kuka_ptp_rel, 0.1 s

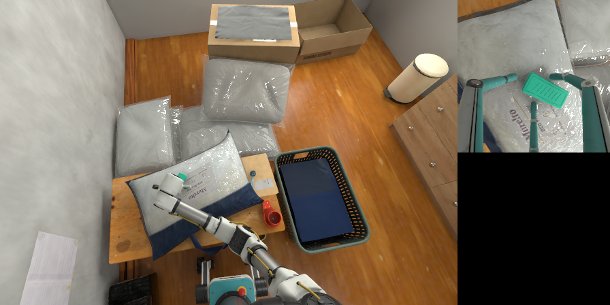R joints 49 -17 -56 74 12 -91 90, 613 246 509, 20 16 -97, 85 -52 9, 80, tips 0 -48 200, 40 23 200, -40 23 200. Torso joints 142. Base. Head -6 66. Camera 300 -7 1625, 40 -4 -91, -10 -99 0

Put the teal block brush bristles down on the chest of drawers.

PTP_REL {A1 0.17, A2 0.16, A3 -0.28, A4 0.08, A5 0.30, A6 0.03, A7 0.25}
GRIP(86.1)
